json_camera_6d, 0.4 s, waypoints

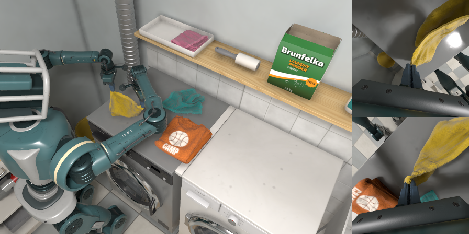R -169 -63 1391, -1 67 74, -46 -66 59, 4. L -339 -152 1472, -1 66 75, -5 75 -66, 2. Base. Camera 1998, 1 -66 -75
{"right": {"position": [-0.169, -0.063, 1.391], "rotation": [-0.889, 0.336, -0.312, -0.458, -0.662, 0.593], "gripper": 0.004}, "left": {"position": [-0.339, -0.152, 1.472], "rotation": [0.999, 0.046, -0.029, -0.054, 0.749, -0.661], "gripper": 0.002}, "base": [0.000, 0.000, 0.000]}

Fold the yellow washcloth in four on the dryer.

{"right": {"position": [-0.182, -0.077, 1.335], "rotation": [-0.985, 0.124, -0.122, -0.173, -0.734, 0.656], "gripper": 0.004}, "left": {"position": [-0.358, -0.170, 1.420], "rotation": [0.978, 0.165, -0.126, -0.208, 0.732, -0.649], "gripper": 0.003}, "base": [0.000, 0.000, 0.000]}
